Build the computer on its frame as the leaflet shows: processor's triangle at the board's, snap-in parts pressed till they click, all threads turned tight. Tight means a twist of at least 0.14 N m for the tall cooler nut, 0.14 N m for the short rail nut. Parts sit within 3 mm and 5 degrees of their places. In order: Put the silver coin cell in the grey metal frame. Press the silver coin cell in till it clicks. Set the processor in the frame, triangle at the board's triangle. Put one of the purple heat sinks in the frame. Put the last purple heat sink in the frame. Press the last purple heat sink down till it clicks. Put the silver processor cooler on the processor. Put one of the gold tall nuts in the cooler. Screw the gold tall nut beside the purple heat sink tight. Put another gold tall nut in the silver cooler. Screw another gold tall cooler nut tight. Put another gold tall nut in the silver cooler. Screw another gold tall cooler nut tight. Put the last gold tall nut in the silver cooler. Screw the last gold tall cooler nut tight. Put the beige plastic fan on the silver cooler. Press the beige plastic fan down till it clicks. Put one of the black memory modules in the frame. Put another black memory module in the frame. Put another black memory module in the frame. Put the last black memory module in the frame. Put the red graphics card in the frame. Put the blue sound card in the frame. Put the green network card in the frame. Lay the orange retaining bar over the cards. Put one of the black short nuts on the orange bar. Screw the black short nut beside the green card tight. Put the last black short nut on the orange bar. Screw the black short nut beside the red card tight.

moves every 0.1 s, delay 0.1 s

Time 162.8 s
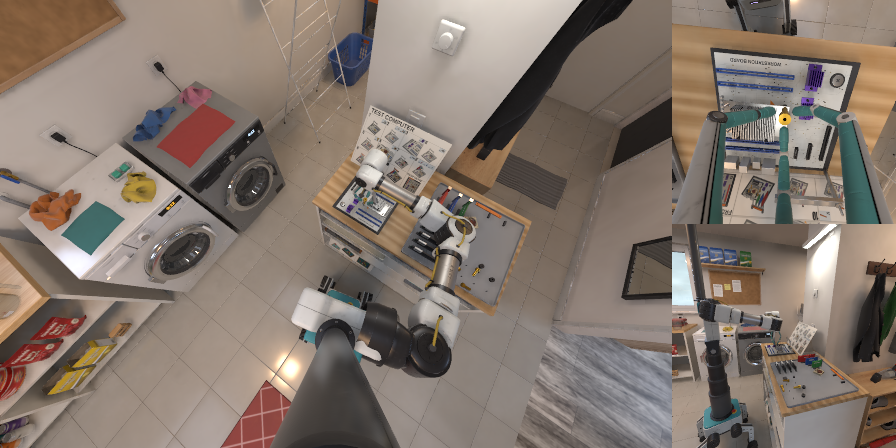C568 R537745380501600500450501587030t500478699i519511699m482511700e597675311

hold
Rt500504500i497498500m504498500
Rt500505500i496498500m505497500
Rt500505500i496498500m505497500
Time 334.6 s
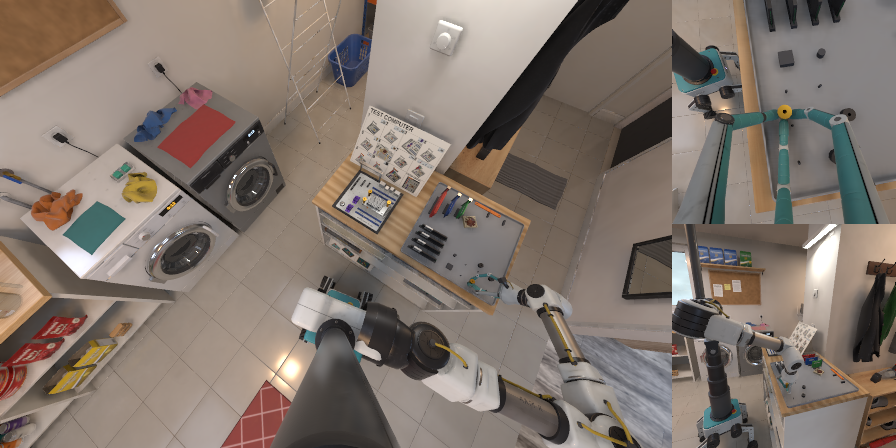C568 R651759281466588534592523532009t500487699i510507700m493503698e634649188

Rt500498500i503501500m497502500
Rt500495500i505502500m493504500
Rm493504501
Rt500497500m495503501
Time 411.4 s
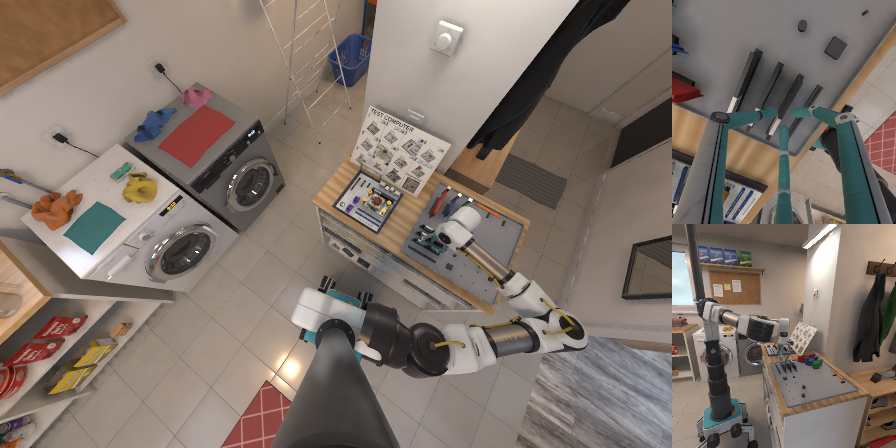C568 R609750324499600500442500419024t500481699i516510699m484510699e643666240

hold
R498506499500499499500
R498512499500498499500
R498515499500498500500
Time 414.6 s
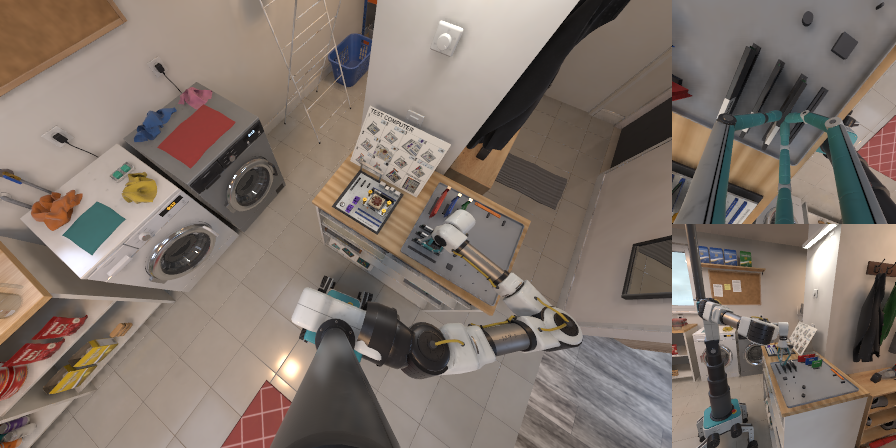C568 R608755324500600500444500417002t500491699i502505698m495505697e643668241

R498462499i475479485m525484487
R498466499
R499472500
R498483500
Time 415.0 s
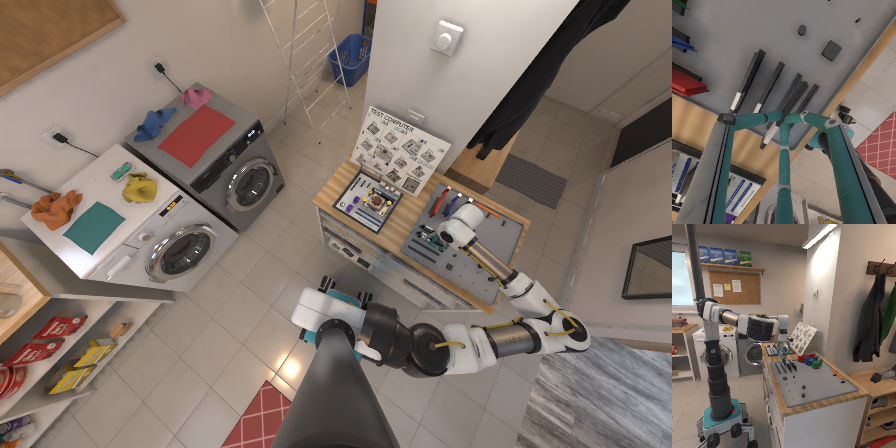C568 R608743324500600500444500417002t500491699i502505699m494504698e644664240

hold
Ri476478485
hold
hold
R499487499
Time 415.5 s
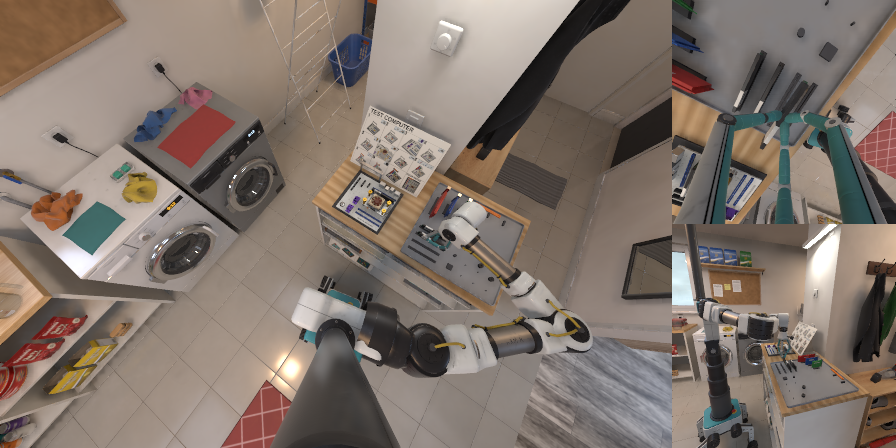C568 R608740324500600500444500417001t500491699i502505699m494504698e644663240

R497474501
R491465511e500488511
R482466525e497489529
R472477541
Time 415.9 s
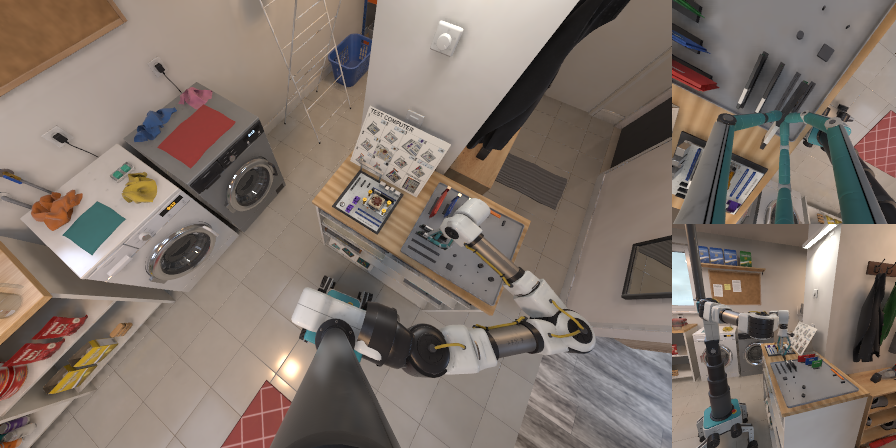C568 R608734325500600500444500417001t500491699i502505699m494504698e644661241

R465489552499499500500
R461499557i476477485
R460503559500499500500
R460504559
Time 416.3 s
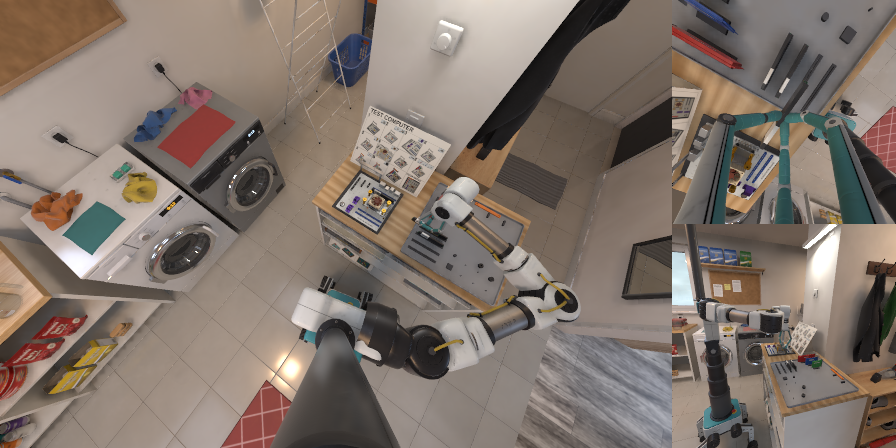C568 R597728341500600499445499417001t500491699i502505699m494504698e639660261

R460505559501499500500e469504558
R460505559
R460505559501499499500
R459506558i477476484
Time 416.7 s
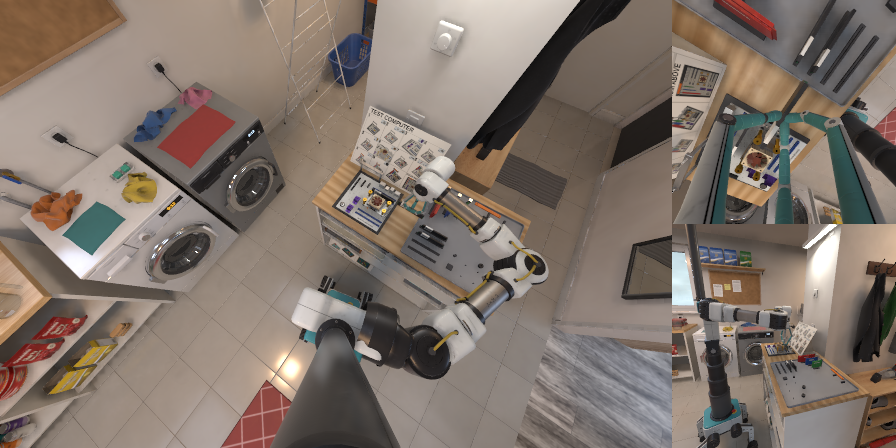C568 R584731362500600499446499416001t500491699i502504699m495504698e629662283

R460507558
R461511556502499500500
R465517552
R474527538
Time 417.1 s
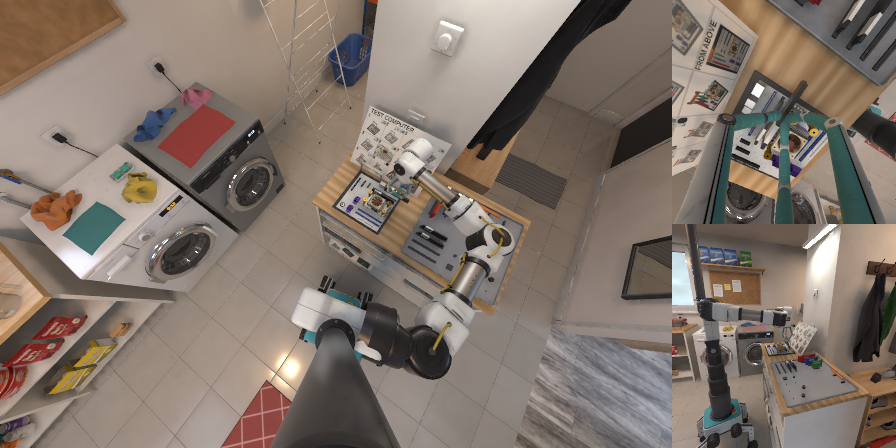C568 R571734383500600499446499416001t500490699i502504699m495504697e613663302

R484534522e475514516
R493534509
R498528502
R499517499
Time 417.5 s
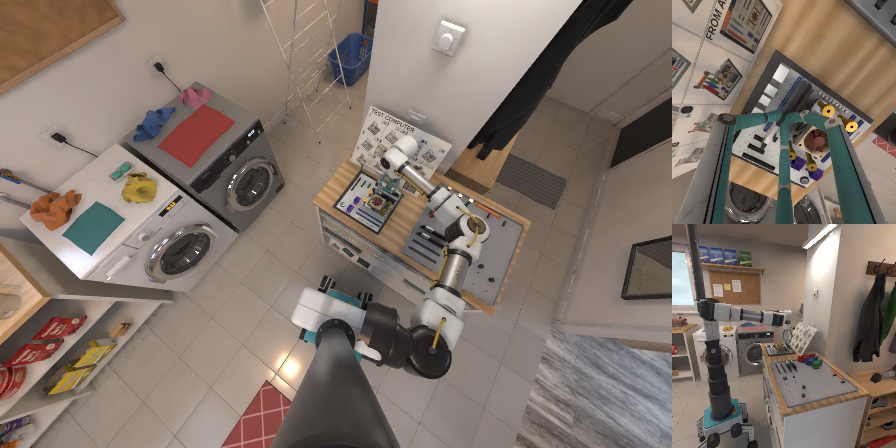C568 R565744393500600499447499415001t500490699i502504699m495504697e602668309

R499507499
hold
hold
hold
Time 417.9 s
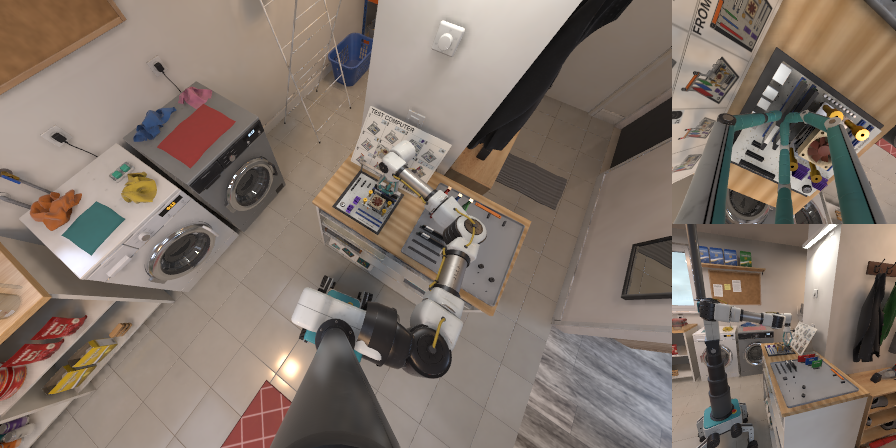C568 R565749393500600500447500415001t500490699i502504699m495504697e602670309

R499501499
R498503499
R498504499499501500500i477475484
R498504500
R499504500
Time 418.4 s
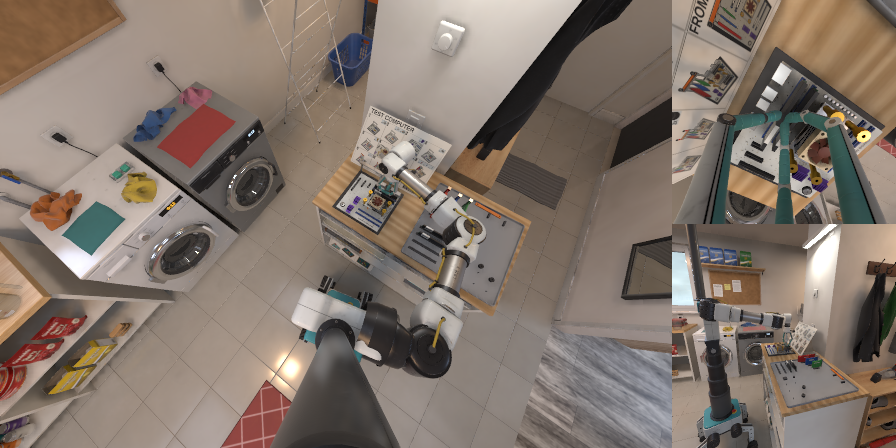C568 R565750393500600500446500416001t500490699i502504699m495504697e601670309

R499504499
R499504499
R499503499
hold
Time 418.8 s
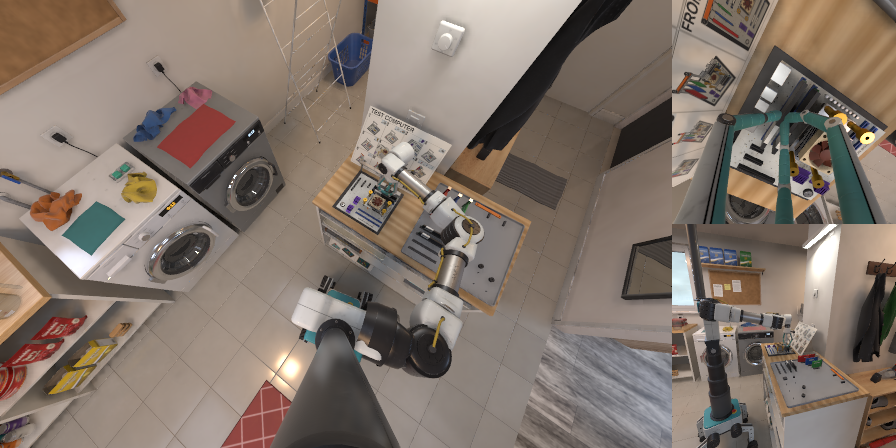C568 R565752393500600499446499416001t500490699i502504699m495504697e601671309

hold
R499503500
R499504500
R499506499
R499508499i478474485
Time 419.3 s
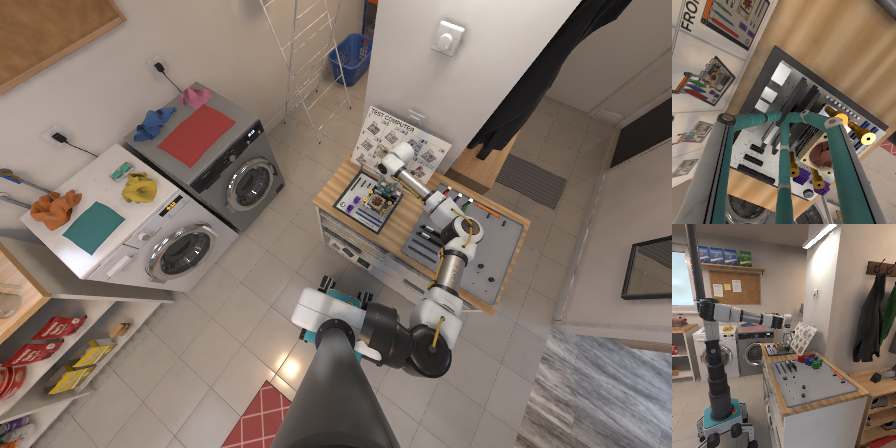C568 R565752394500600499446500416001t500490699i503504699m495504697e601672310

R499509499
R499511499
R499512499
R499514499i473482484
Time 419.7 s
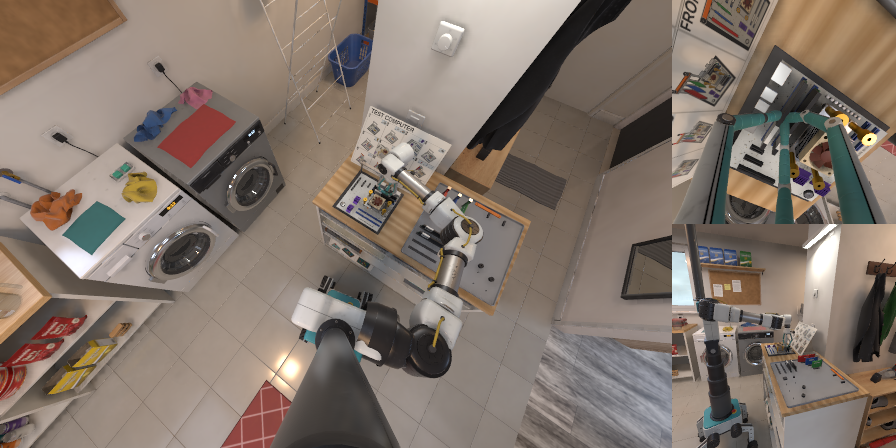C568 R565753394500600500446500416001t500490698i503504698m495504697e601672310

hold
R499513499
hold
Rt500523491
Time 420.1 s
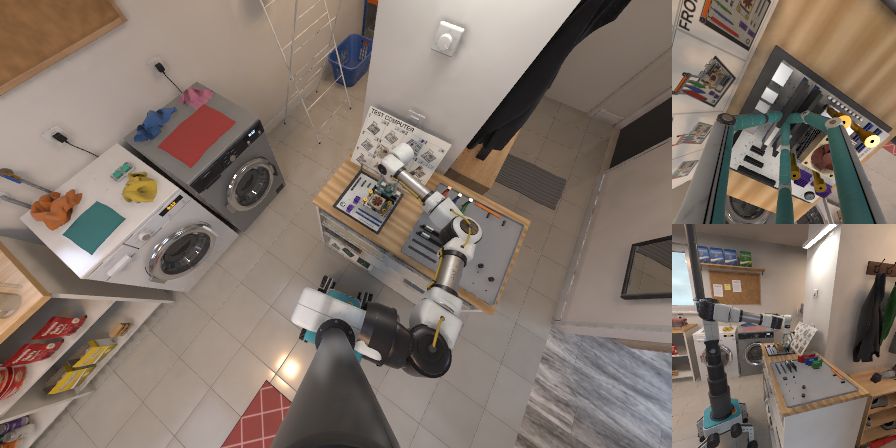C568 R565753395500600500446500416001t500492698i502506698m495505697e600673311

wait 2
R499504498t500512496i486490493m513491494
R499498498t500500499i500500501m500500501
R498497498t500499500i501500500m499500500
Rt500499500i501500500m499501500
